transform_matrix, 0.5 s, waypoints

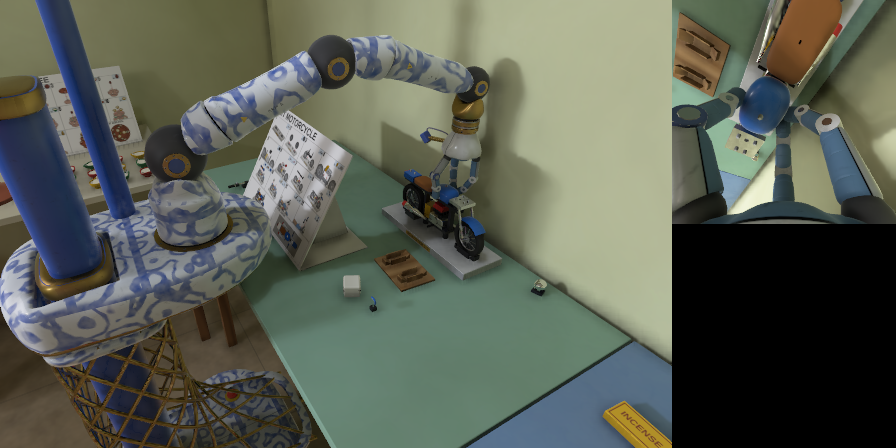R 660 -124 144, -5 -1 -100, 100 -3 -5, 30, tips 0 -55 146, 7 3 145, -7 3 146. Base. Camera -49 -832 674, 40 74 -54, 87 -49 -3
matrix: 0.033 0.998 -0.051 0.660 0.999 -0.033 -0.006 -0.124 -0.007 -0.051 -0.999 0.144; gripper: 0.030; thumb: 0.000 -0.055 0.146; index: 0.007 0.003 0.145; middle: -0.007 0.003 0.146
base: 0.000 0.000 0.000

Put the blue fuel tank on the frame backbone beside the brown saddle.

matrix: 0.033 0.998 -0.051 0.661 0.999 -0.033 -0.006 -0.124 -0.007 -0.051 -0.999 0.141; gripper: 0.036; thumb: 0.000 -0.058 0.146; index: 0.009 0.004 0.145; middle: -0.009 0.004 0.146
